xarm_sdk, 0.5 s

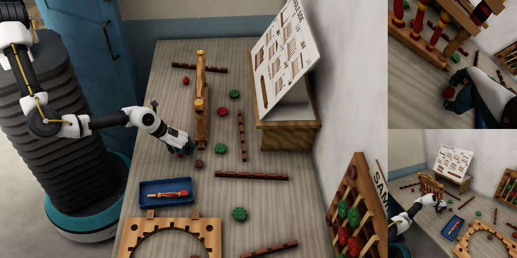R 359 -539 29, 0 0 -100, 84 -54 0, 44, tips 15 17 125, 24 76 125, 6 76 125, -10 40 66, -22 39 60. Base. Camera 42 -1302 1024, 31 61 -73, 86 -51 -6
arm.set_servo_cartesian([359.2, -539.4, 29.4, -179.9, 0.2, 57.1])
arm.set_gripper_position(387)
arm.move_thumb(15.1, 17.3, 124.5)
arm.move_index(23.7, 76.0, 125.1)
arm.move_middle(5.9, 76.2, 125.1)
arm.move_ring(-9.8, 40.1, 66.3)
arm.move_little(-21.6, 38.9, 59.5)
base.move(0.0, 0.0, 0.0)

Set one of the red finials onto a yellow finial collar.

arm.set_servo_cartesian([359.6, -538.9, 23.8, -180.0, 0.2, 57.1])
arm.set_gripper_position(390)
arm.move_thumb(15.3, 17.1, 124.6)
arm.move_index(23.7, 76.1, 125.1)
arm.move_middle(5.9, 76.3, 125.1)
arm.move_ring(-9.8, 40.1, 66.8)
arm.move_little(-21.4, 39.0, 59.5)
base.move(0.0, -0.1, 0.0)
